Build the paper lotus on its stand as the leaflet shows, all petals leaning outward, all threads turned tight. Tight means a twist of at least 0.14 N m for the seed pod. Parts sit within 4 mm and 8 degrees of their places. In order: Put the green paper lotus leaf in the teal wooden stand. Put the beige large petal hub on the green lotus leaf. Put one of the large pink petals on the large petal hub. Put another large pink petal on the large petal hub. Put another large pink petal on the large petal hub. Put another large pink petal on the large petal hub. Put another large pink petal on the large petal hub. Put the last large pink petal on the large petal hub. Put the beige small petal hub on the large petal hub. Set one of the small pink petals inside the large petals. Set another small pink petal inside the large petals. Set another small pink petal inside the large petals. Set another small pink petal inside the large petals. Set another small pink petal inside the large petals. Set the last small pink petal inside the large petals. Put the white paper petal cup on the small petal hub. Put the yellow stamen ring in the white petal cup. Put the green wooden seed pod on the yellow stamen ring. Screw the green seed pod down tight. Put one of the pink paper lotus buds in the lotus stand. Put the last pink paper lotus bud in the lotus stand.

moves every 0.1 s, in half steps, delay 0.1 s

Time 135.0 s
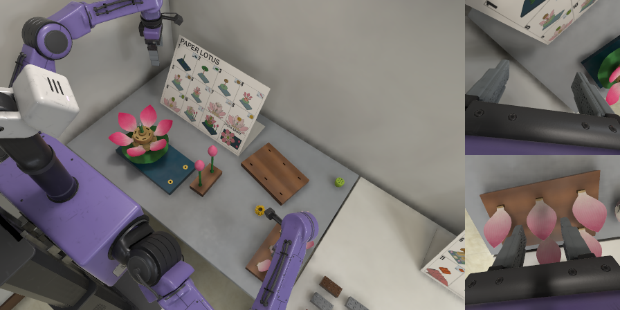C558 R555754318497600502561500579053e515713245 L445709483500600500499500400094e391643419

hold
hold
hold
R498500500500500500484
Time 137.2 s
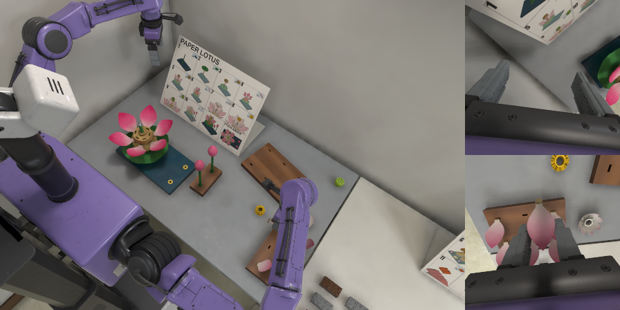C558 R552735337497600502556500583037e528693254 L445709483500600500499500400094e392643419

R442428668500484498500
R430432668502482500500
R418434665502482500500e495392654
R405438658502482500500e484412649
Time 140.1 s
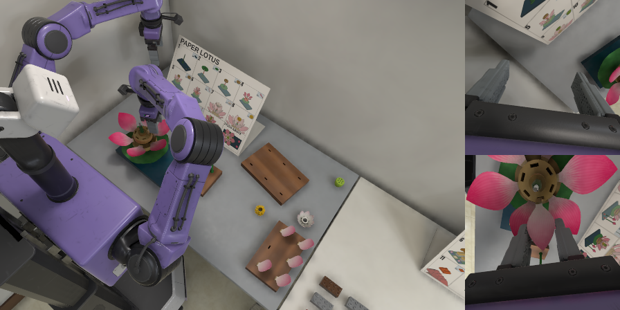C558 R451721410498600500515500599037e491639341 L445709483500600500499500400094e391643419

R500516500
R500518500
R500520500
R500522500500498500500
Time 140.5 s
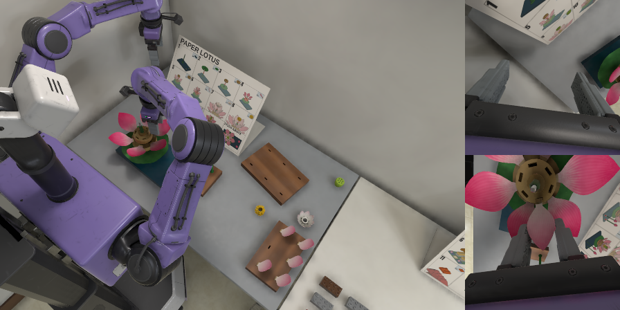C558 R451724410498600500515500599037e491640342 L445709483500600500499500400094e391643419

R500520500
R500516502
R500510500500498500500
hold
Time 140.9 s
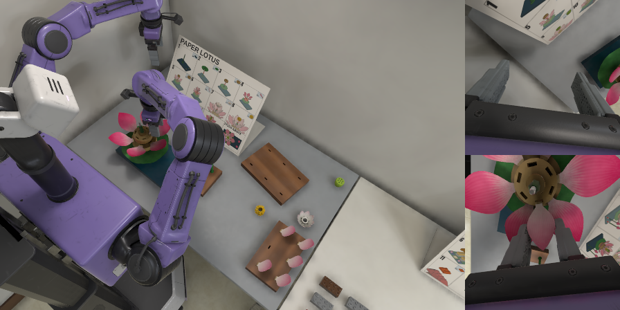C558 R451727411498600500514500599038e491641343 L445709483500600500499500400094e391643419

R500502500
R500500500
hold
hold
R500500500500500500511
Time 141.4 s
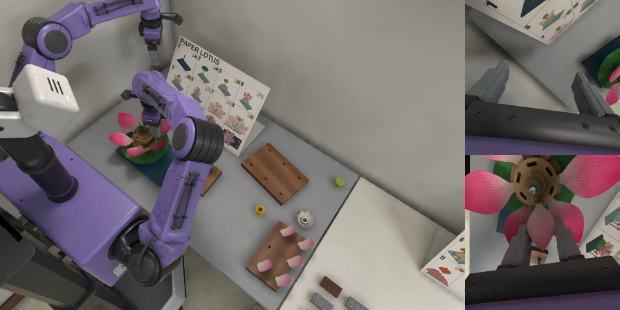C558 R451728411498600500513500599037e491641343 L445709483500600500499500400094e391643419

hold
hold
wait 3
R500472500e507496492
R500446500
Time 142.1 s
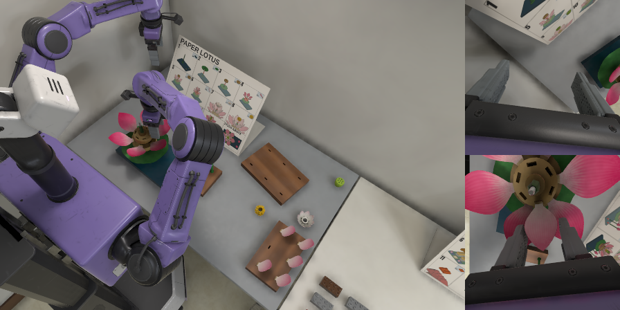C558 R451728411498600500513500599048e491641343 L445709483500600500499500400094e391643419

R502422498
R511414493500502500500
R536422472500504502500e528472450
R570436451502510504500e553472428
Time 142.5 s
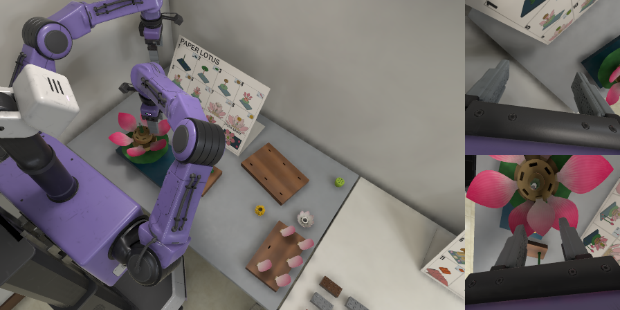C558 R451718410498600500513500599048e491638340 L445709483500600500499500400094e391643419

R607460425502514506500e583478402
R633480407502518506500e594486382
R646498396500518506500e599498373
R650510392500520506505e598512367
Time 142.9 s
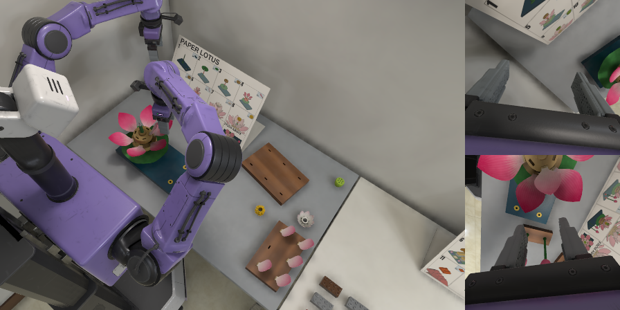C558 R464710402495600502519499598049e501634327 L445709483500600500499500400094e391643419

R650520392500520506500e592526364
R652528392500520506500e584538362
R652534392500520506500e574550361
R652538392500520506500e566564360
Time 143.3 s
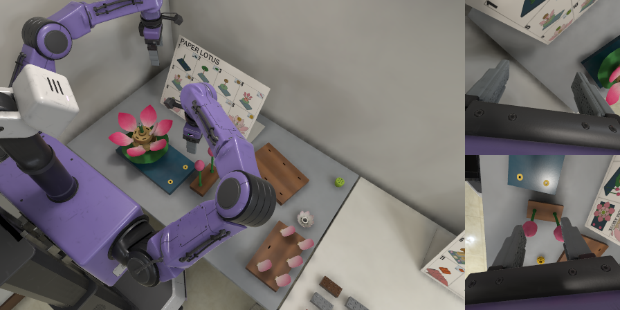C558 R487712386492600503530499596054e516637306 L445709483500600500499500400094e391643419

R650540392502520506500e556576362
R648544392502520506500e548588365
R648546394502520506500e537598370
R648550394500520506500e530614380
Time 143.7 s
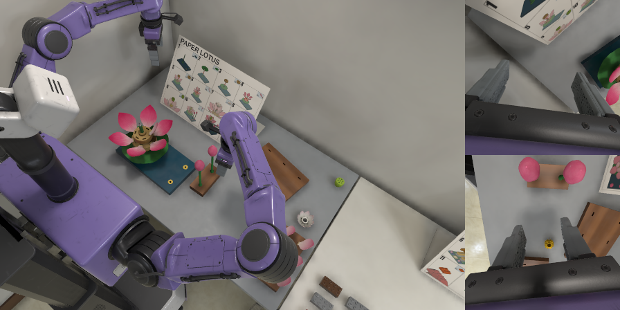C558 R511717370488599506540499592054e526648284 L445709483500600500499500400094e391643419

R646554396500518506500e528644388
R646558398502518504500e521672401
R646564398502520504500e510678416
R648570396502520504500
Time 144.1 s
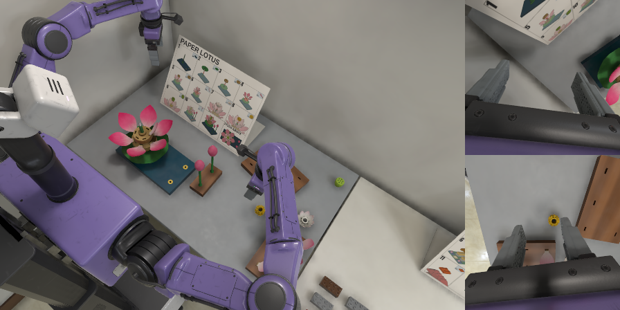C558 R533724354485598509548500588054e531668266 L445709483500600500499500400094e391643419

R644580398500520504500
R633586403500518504500
R606586421500516502500
R576578443
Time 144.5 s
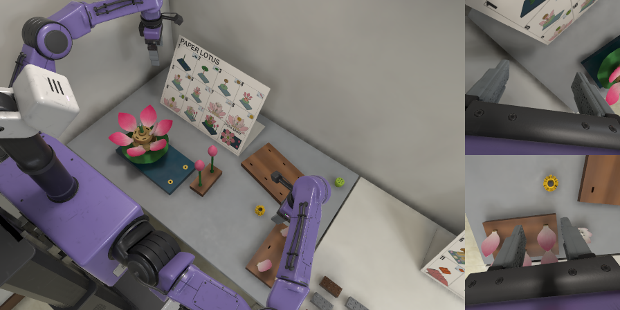C558 R555735339483598512557500582054e530690257 L445709483500600500499500400094e391643419

R544556467498506500500
hold
R509514493
hold
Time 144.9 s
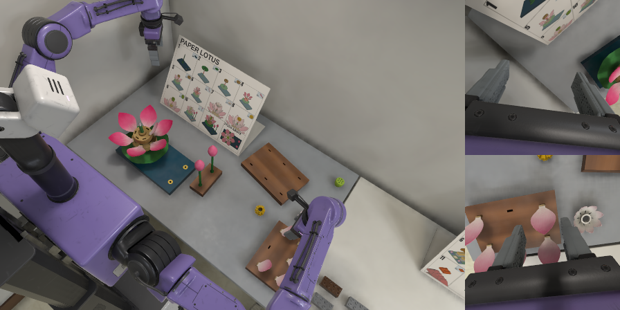C558 R564745332482598513561500580054e528695255 L445709483500600500499500400094e391643419

hold
R500500500
R500502500
R500522502
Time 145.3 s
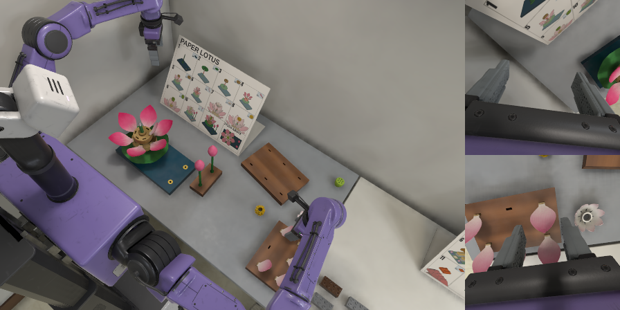C558 R565746332483598513561500579054e528695255 L445709483500600500499500400094e391643419

R500546500502502500500
R500566500
R500572500
R500554500500500498500
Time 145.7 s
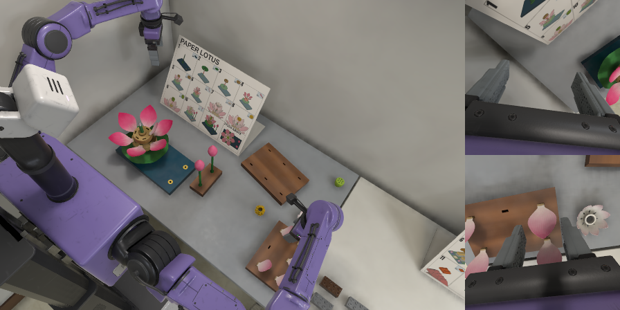C558 R565753332483598513561500579054e528695255 L445709483500600500499500400094e391643419

hold
hold
R500502500
hold
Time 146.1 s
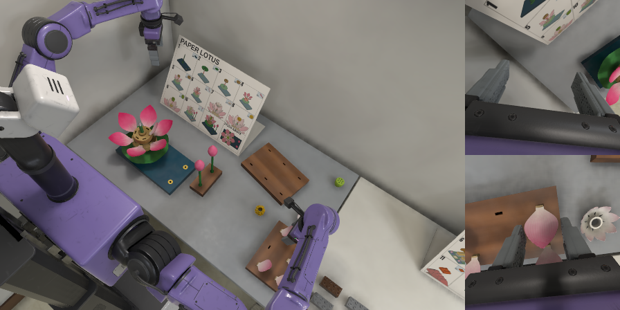C558 R565758332483598513561500579054e528695255 L445709483500600500499500400094e391643419

R500500500500500500483
hold
hold
hold
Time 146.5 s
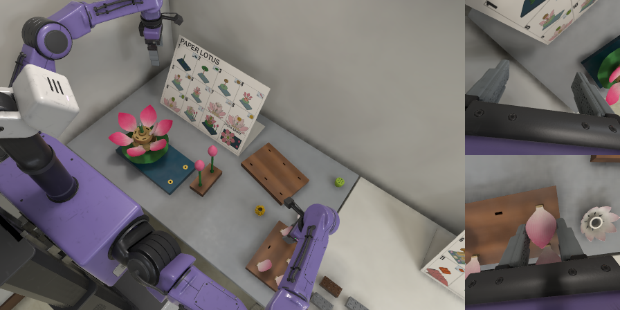C558 R565758332483598513561500579040e528695255 L445709483500600500499500400094e391643419

hold
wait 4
R500486500
R500460500
R494434504500490500500
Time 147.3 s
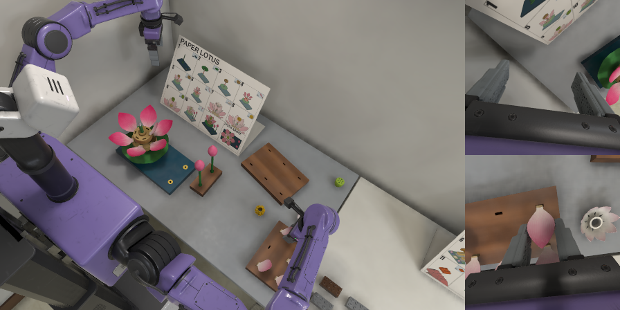C558 R565758332483598513561500579037e528695255 L445709483500600500499500400094e391643419

R479420509500474500500
R459418519500450500500
R440420528500424500500
R427426535498404500500
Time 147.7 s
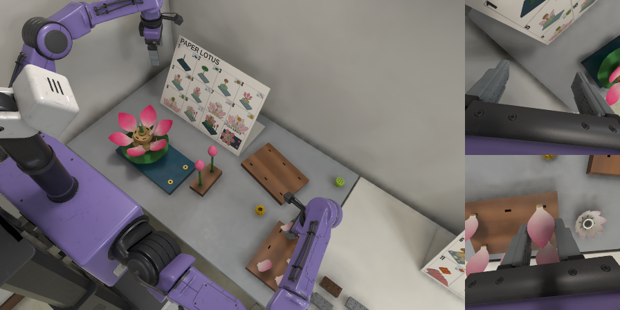C558 R563747333482598512553499585037e529694255 L445709483500600500499500400094e392643419

R419432538498394500500
R417438538498390500500
R417442538498390502500
R417446538500390502500
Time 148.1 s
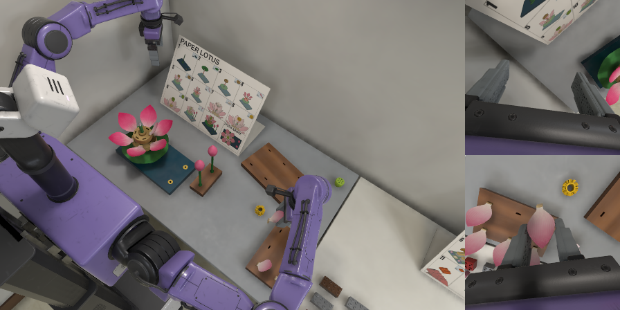C558 R551736339480598501503500600037e531684260 L445709483500600500499500400094e392643419

R417448540500390502500
R419452540500390502500e508440557
R421452541500390500500
R421456541500390500500
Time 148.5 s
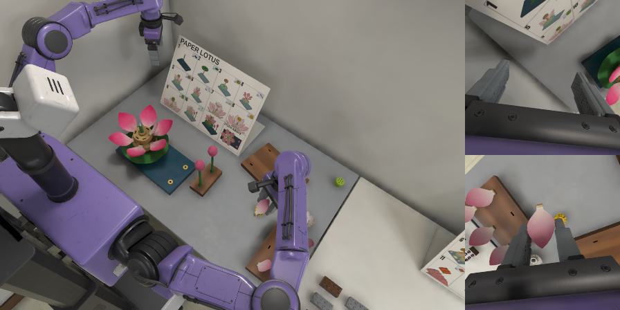C558 R539728345483598489447500585037e533672268 L445709483500600500499500400094e392643419

R421456543500390500500
R421458543500390500500
R421458545500390500500e498456564
R423460545500390502500e498464562
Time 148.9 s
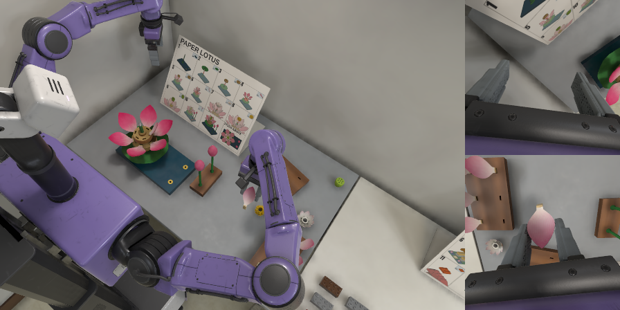C558 R527721351492598481409500541037e533663278 L445709483500600500499500400094e392643419

R423462545500390502500e496470564
R423464545500390502500e494472564
R423464547500390500500e494476564
R423464547500388500500
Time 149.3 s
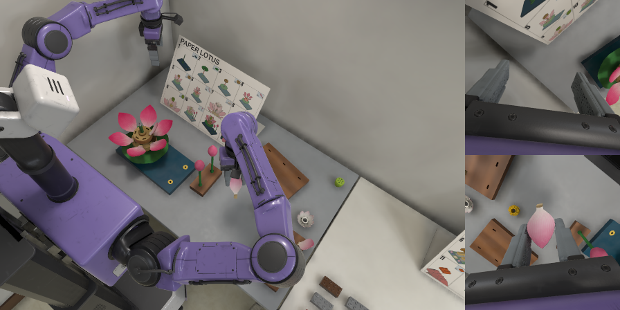C558 R515715358503598480401500483037e532658287 L445709483500600500499500400094e392643419

R422466549500388500500
R420468549500390502500
R420470549500390502500e492494564
R418472550502390502500e493502566
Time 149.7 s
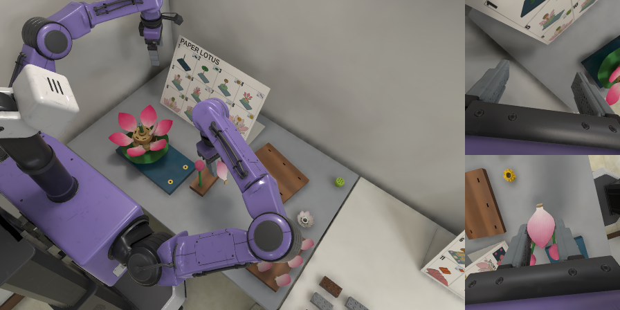C558 R503710365514598485428500430037e531654298 L445709483500600500499500400094e392643419

R418474550502390502500e495510568
R418476550502390502500e493512570
R418478550500390500500e493516572
R416480550500390500500e491522574
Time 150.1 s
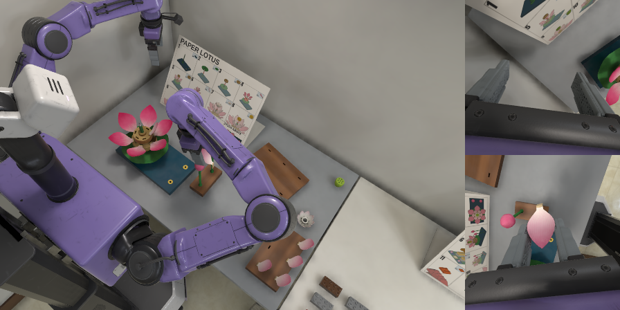C558 R490705373519598496479500402037e530654308 L445709483500600500499500400094e392643419

R416482550500390500500e489528575
R414484550500390502500e489536575
R414486550500390502500e487542577
R414490548500390502500e484552581
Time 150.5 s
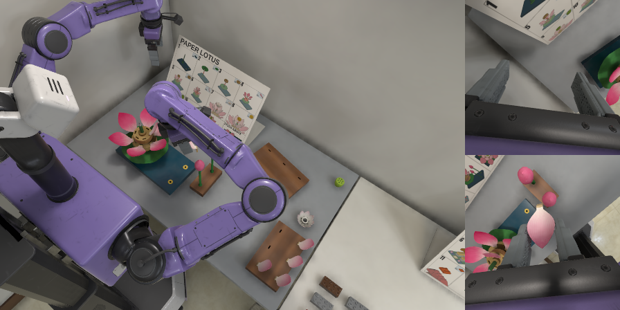C558 R477702381518598507537499407037e528658320 L445709483500600500499500400094e392643419

R414494548500390500500
R412498548500390500500
R412504548500390500500e470572584
R411514546500388502500
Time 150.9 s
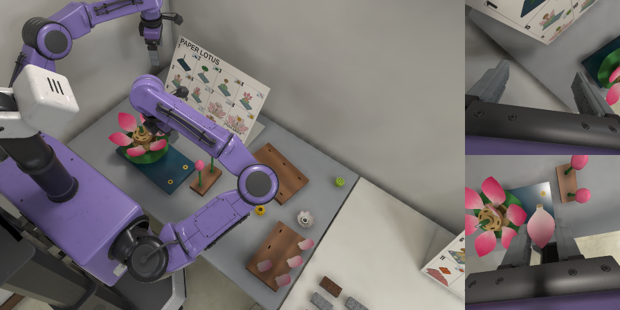C558 R464701388511598515582499443037e525665332 L445709483500600500499500400094e391643419

R413524546500388502500
R415546544500392502500e452612577
R419572540502398500500e447630568 Le500502502
R433594533502418500500e454636549
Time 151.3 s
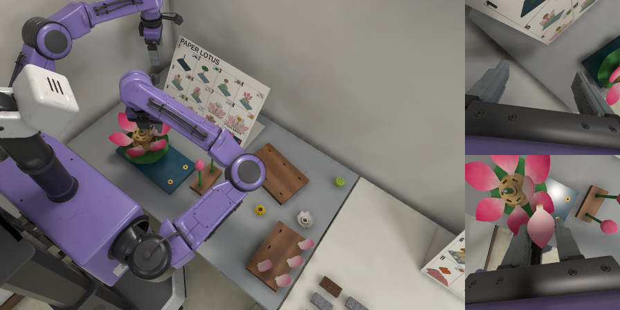C558 R451704395500598518600500499037e518678345 L445709483500600500499500400094e391643419

R454600521502446500500e464624528
R477584510502472500500
hold
R498524500
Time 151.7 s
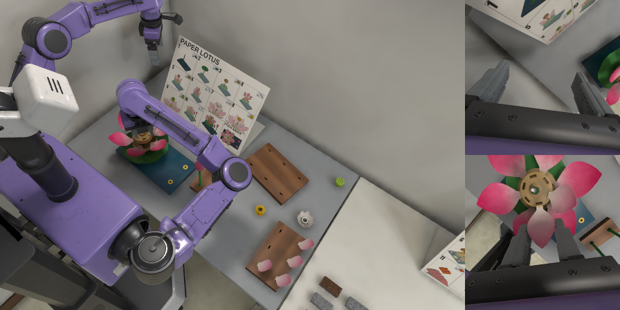C558 R442718400494598517594500535037e512697351 L445709483500600500499500400094e391643419

hold
hold
hold
hold
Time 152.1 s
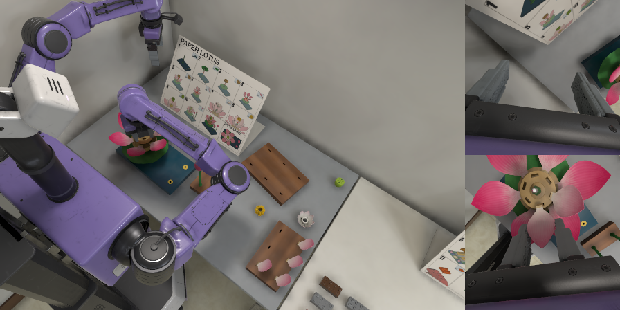C558 R442721400493598518593500537037e512701351 L445709483500600500499500400094e391643419

R502504498500498502500
R502506498
R502510498
R500512498
R500516498
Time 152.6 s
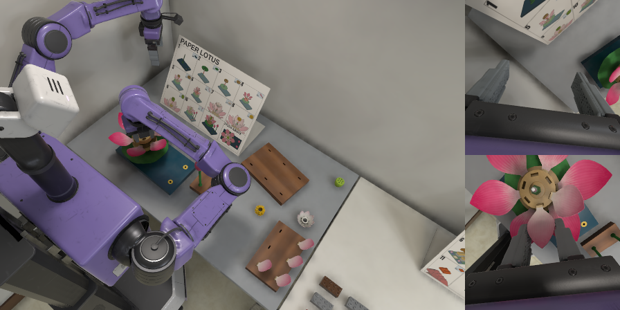C558 R442722400492598517593500537037e512702351 L445709483500600500499500400094e391643419

R500518498
R500520500
R500520500
R500520500500502500500
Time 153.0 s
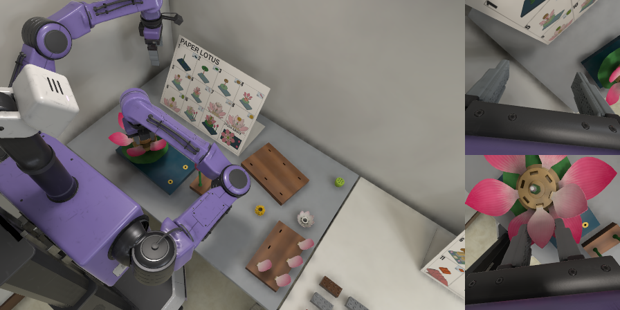C558 R442725400492598517593500537037e512704350 L445709483500600500499500400094e391643419

R498516500
hold
hold
R500502500
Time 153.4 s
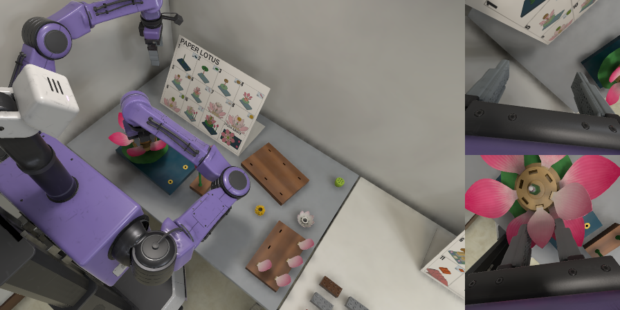C558 R442728400493598517593501537037e512706350 L445709483500600500499500400094e391643419

hold
hold
R500500500500500500511
hold
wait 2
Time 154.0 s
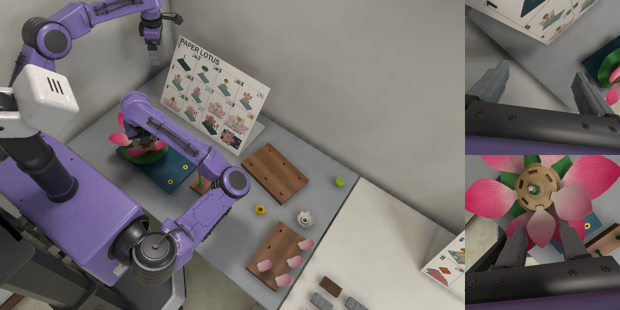C558 R442728400493598517593501537048e512706350 L445709483500600500499500400094e391643419

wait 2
R500472498
R502446498e503456508
R504422498500504500500e507434509
R510416497498512500500e508422507
R531426490498534500500e521418491
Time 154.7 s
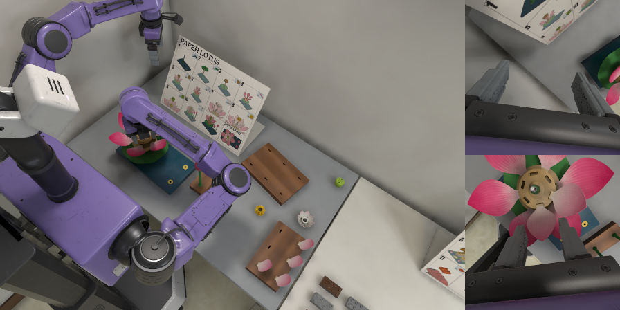C558 R442722400493598518593500536048e513701350 L445709483500600500499500400094e391643419

R555442484498560500500
R578464475498584500500
R590480468498598502500e559424436
R597490465498606502500e557430428
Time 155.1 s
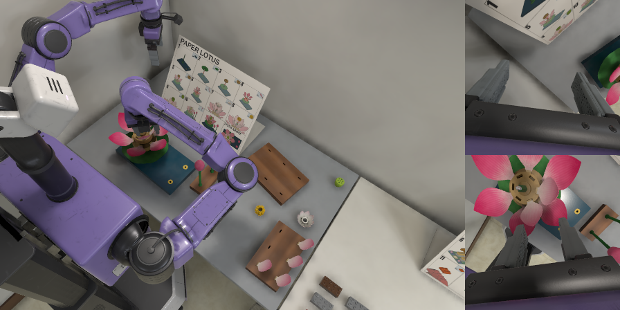C558 R449712398497598518599500512048e517688348 L445709483500600500500500400094e391643419

R597496463498610502500e551432423
R595500459496610502500e546434421
R593504456496610502500e540440421
R591508454496610502500e534444420
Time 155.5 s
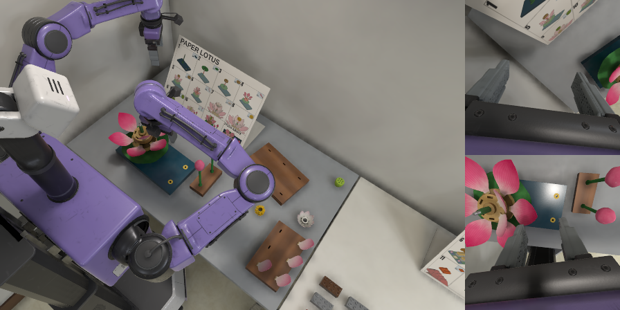C558 R463711392506599516590501457048e526678336 L445709483500600500499500400094e391643419

R590510452498610502505e530452420
R588512450498612502500e526458420
R586512448498612502500e524466419
R582514446498612502500e520472421
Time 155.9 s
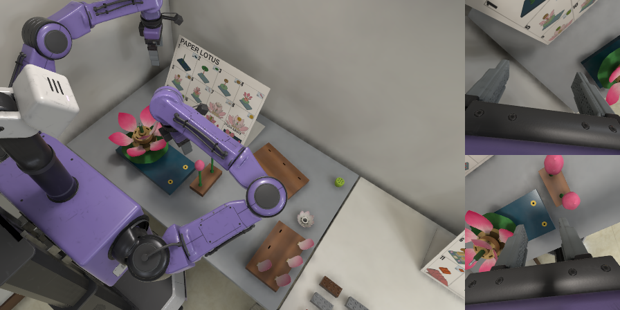C558 R477712385512599509551501414048e531670324 L445709483500600500499500400094e391643419

R580516445498610502500
R576518443500610504500
R576518443500610504500
R572518439500610504500e512494415
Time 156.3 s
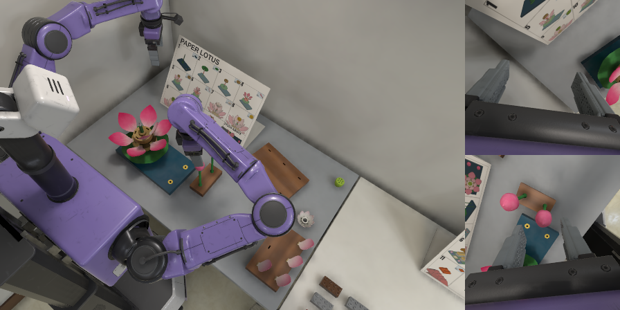C558 R490715377514599500494501400053e534666311 L445709483500600500499500400094e391643419

R570518439500610502500e512504417
R569520437500610502500
R567522437502612502500
R565522434502612502500
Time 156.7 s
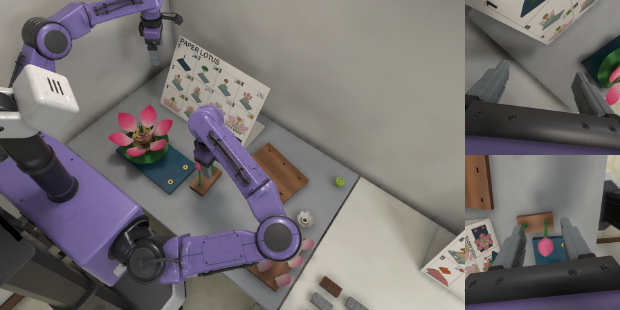C558 R501718368510599493439501421053e536666298 L445709483500600500499500400094e391643419

R563522434502612500500
R561522432502610500500
R559524432502610500500e494542409
R559524430502610500500
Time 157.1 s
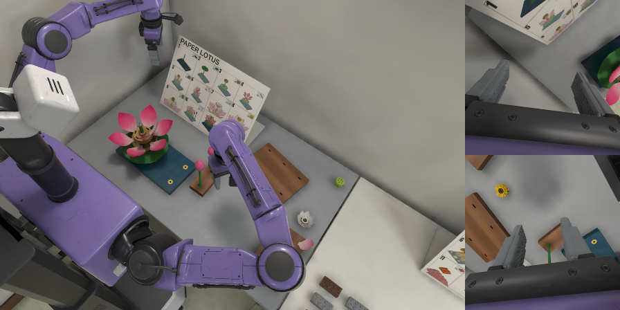C558 R511721358504599491405501469053e536668283 L445709483500600500499500400094e391643419

R557526428502610500500
R555526426502610500500
R553528426502610500500
R553528426502612498500
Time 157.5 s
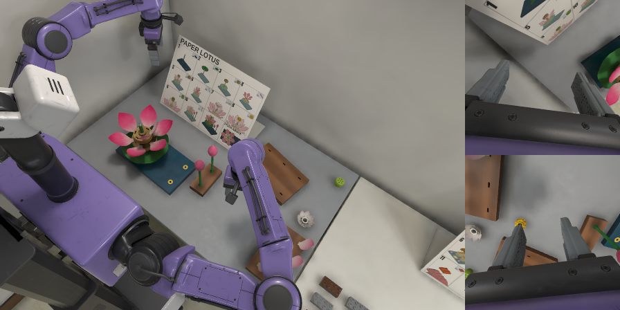C558 R520725347498600492404500527053e534677269 L445709483500600500499500400094e391643419

R551528423502612498500
R552530421500612498500
R550532419500610498500
R548532417500610496500
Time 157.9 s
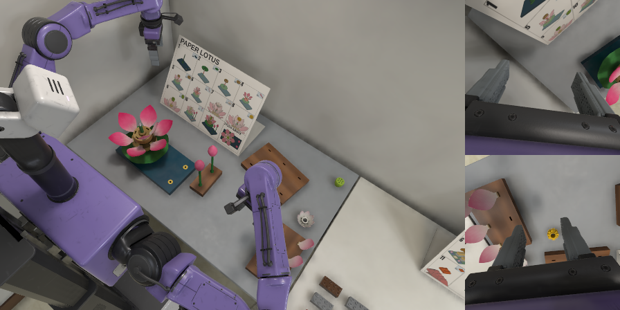C558 R528729335494600496435500576053e529691255 L445709483500600500499500400094e391643419

R546534415500610496500
R546534411500612496500
R544536409498612496500
R544540409498610496500
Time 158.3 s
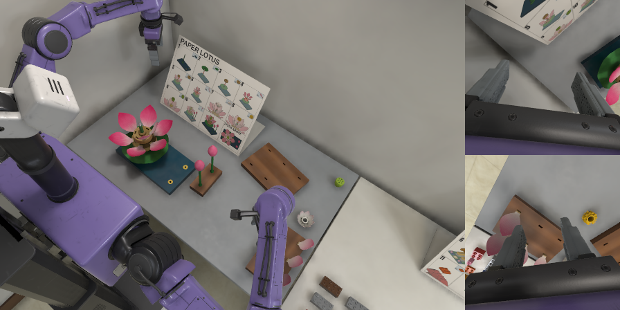C558 R535735323494600500488499599053e519704245 L445709483500600500499500400094e391643419

R543544409496606496500
R536546420498592498500
R527544436498572498500
R515534461498546498500
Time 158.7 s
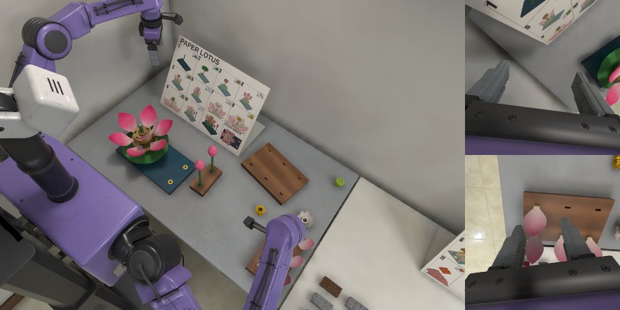C558 R542741309496600502544500590053e507710237 L445709483500600500499500400094e391643419

hold
hold
R500502498
hold
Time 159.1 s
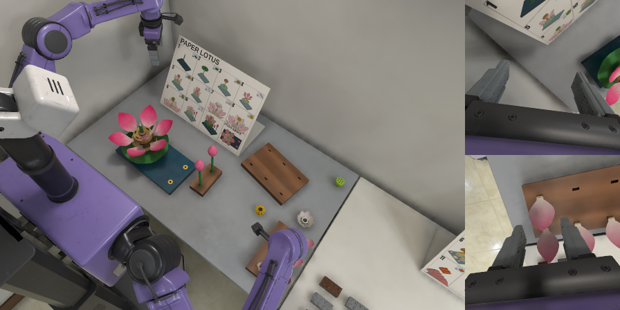C558 R544745304497600502561500579053e502712234 L445709483500600500499500400094e391643419

hold
R500522500
R500546500e486530505
R500568500
R500572500
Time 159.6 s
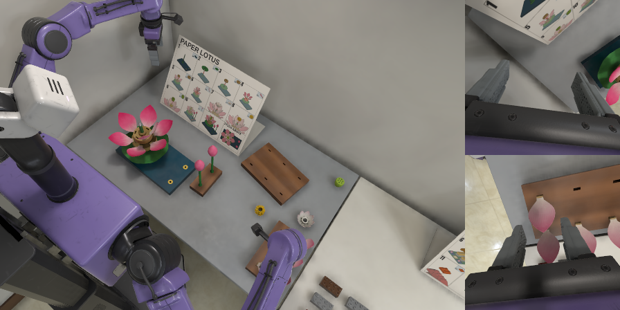C558 R544748304497600502561500579053e502713235 L445709483500600500499500400094e391643419

R500554500502498500500
hold
hold
R500502500500500500500
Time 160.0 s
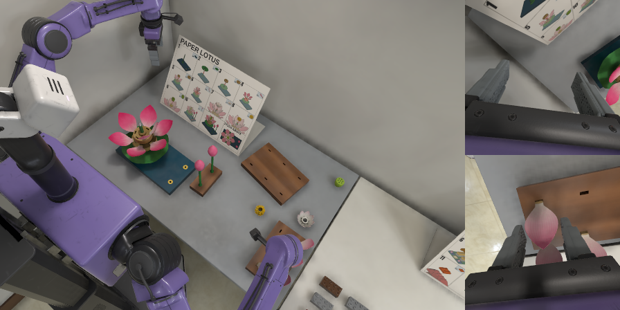C558 R544757304497600503561500579053e499719235 L445709483500600500499500400094e391643419

hold
R500500500500500500484
hold
hold
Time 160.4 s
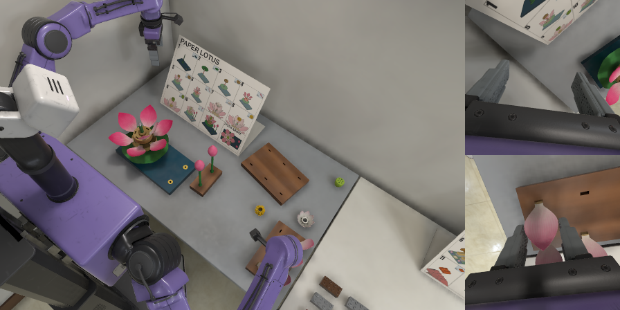C558 R544757304497600503561500580045e498719235 L445709483500600500499500400094e391643419

hold
hold
hold
hold
hold
